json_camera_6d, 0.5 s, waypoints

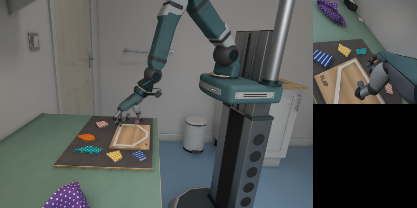R -117 90 883, -1 95 30, -93 10 -35, 33, tips 16 14 110, 16 80 111, 6 44 74. Base. Camera 434, 5 -95 -29
{"arm": {"position": [-0.117, 0.090, 0.883], "rotation": [0.361, 0.280, -0.889, -0.932, 0.097, -0.348], "gripper": 0.033, "thumb": [0.016, 0.014, 0.110], "index": [0.016, 0.080, 0.111], "middle": [0.006, 0.044, 0.074]}, "base": [0.000, 0.000, 0.000]}

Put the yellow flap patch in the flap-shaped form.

{"arm": {"position": [-0.153, 0.176, 0.776], "rotation": [0.521, 0.261, -0.813, -0.854, 0.162, -0.495], "gripper": 0.033, "thumb": [0.016, 0.014, 0.109], "index": [0.016, 0.080, 0.111], "middle": [0.006, 0.043, 0.074]}, "base": [0.000, 0.000, 0.000]}
